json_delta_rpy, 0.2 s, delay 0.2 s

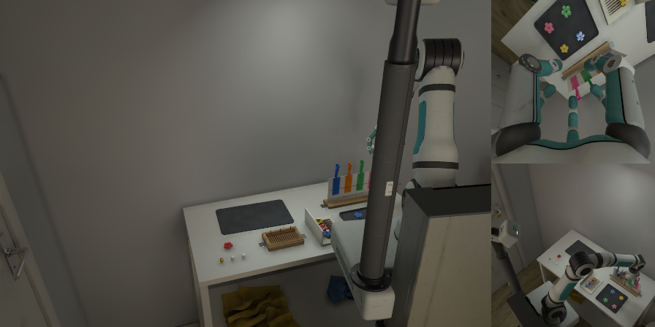R 579 -100 1067, 1 14 -99, 98 20 4, 65, tips 0 -41 147, 39 -12 147, 24 32 147, -24 32 146, -39 -13 147. Base. Camera -689 489 1733, 89 -4 -46, -7 -100 -4

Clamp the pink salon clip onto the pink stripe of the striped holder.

{"done": true}
